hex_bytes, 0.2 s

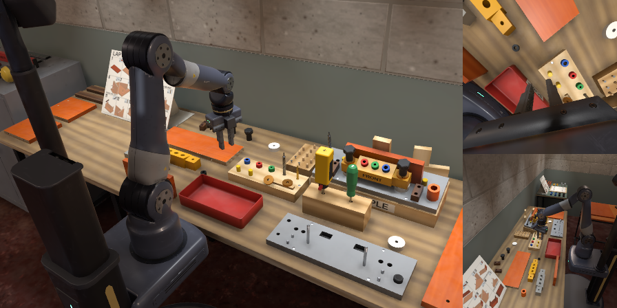R -83 747 1208, -1 100 0, 82 1 57, 27. Base. Camera 899, -5 55 84, 100 9 0

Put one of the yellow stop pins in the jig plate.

7588EE8E78047ED976C05800800800
